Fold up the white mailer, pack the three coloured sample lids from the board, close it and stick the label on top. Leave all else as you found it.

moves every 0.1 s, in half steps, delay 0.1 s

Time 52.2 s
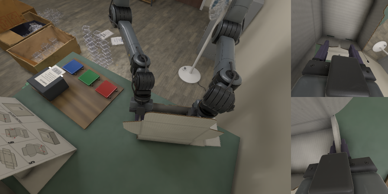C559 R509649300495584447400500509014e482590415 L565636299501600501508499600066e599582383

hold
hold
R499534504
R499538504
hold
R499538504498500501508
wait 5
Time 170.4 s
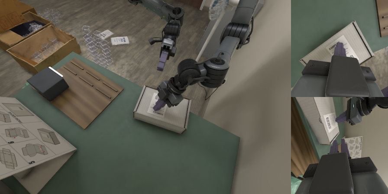C559 R527613359471531409491405470022e492583472 L527631315462591481454500589000e609583381

R459470525498502500540 L502522500
R468478519500500502540
R482488512500500502540 L502498500
R497496503500500500540 L505482505
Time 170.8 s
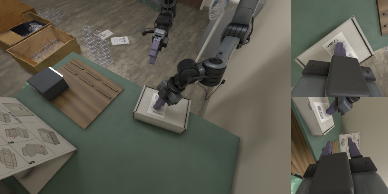C559 R519607364471531409491405471057e485580476 L527633316462591481455500589000e609583382

R502500499500500500530 L510480525
L514494543
L512516534
L505528514
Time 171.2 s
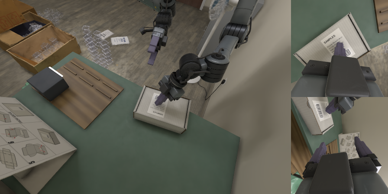C559 R519606364471531409491405471094e485580476 L529631322462591481455500589000e611586387

L500522500
L500510500
L501496502
R500500502 L502480507
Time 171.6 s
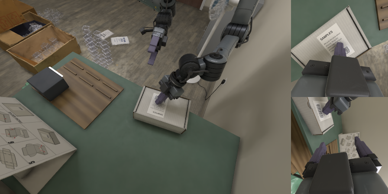C559 R519607364471531409491405471094e485580476 L529633323462591481455500589000e612586387

L508478525
L514494543
L512516534
L505528512
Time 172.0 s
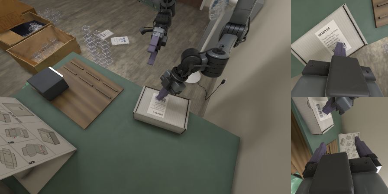C559 R519606364471531409491405471094e485580476 L531631329462591481455500589000e614588392

L500522500
L498510500
L500512502
hold
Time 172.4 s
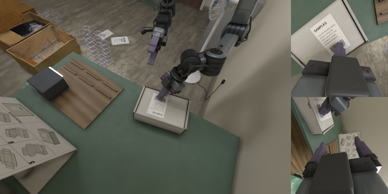C559 R519607364471531409491405471094e485580476 L531633329462591481455500589000e615588392

hold
L504484499500488502500
L510456494497476503540
L524440486495470505540
L542444480495466505540
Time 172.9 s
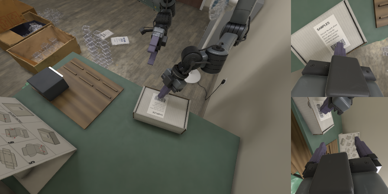C559 R519606364471531409491405471094e485580476 L533627329463590475444500583000e615589396

L558454474495466505540
L569462470495466505540
L574466469495466505540
L569466470497468505540
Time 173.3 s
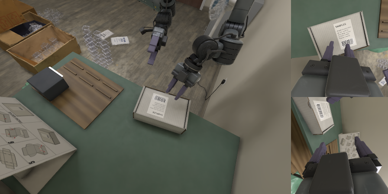C559 R519606364471531409491405471094e485580476 L547617323468587462425501566052e618591403

L558472475497472505535
L542478482497478503500
L526488488
hold
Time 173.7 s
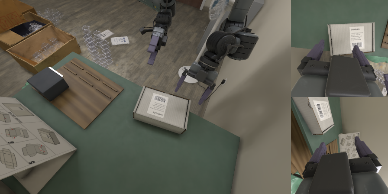C559 R519606364471531409491405471094e485580476 L558612318473585455414499550094e617591406

L500500500498500500500
hold
L500500500500500500500
hold
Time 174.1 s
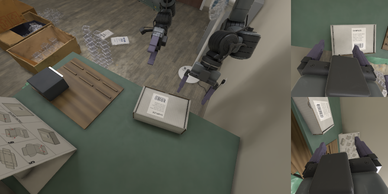C559 R519606364471531409491405471094e485580476 L559612318473585454414500550094e619591406

hold
hold
hold
hold
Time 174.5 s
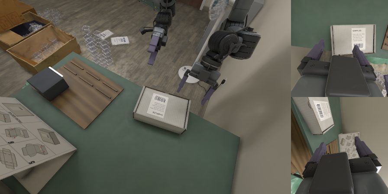C559 R519606364471531409491405471094e485580476 L558612318473585455414500550094e618591406

hold
hold
hold
hold
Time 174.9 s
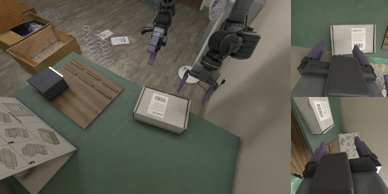C559 R519606364471531409491405471094e485580476 L558612318473585455414500550094e618591406

hold
hold
hold
hold
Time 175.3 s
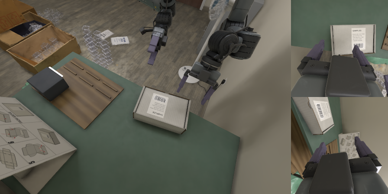C559 R519606364471531409491405471094e485580476 L558612318473585455414500550094e618591406

done
